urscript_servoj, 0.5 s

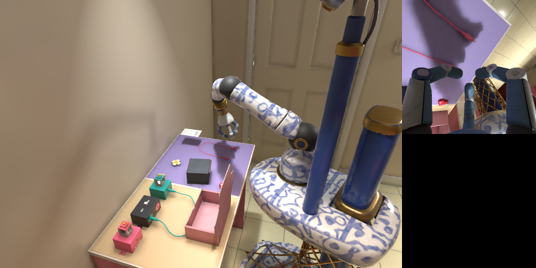R joints -14 62 -46 81 31 66 123, 520 -164 115, -29 -12 -95, -88 -35 31, 26, tips 0 -21 133, 18 11 133, -18 11 133. Torso joints 573. Base. Camera -244 846 892, 61 -61 -51, -73 -69 -4
servoj([-0.2357, 1.0824, -0.8100, 1.4222, 0.5399, 1.1546, 2.1387])
rq_move(208)
set_thumb([0.000, -0.021, 0.133])
set_index([0.018, 0.011, 0.133])
set_middle([-0.018, 0.011, 0.133])
set_torso([0.573])
set_base([0.000, 0.000, 0.0000])

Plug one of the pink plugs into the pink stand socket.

servoj([-0.2110, 1.0965, -0.8116, 1.4023, 0.5604, 1.1664, 2.1749])
rq_move(207)
set_thumb([0.000, -0.022, 0.133])
set_middle([-0.019, 0.011, 0.133])
set_base([0.000, 0.000, 0.0001])
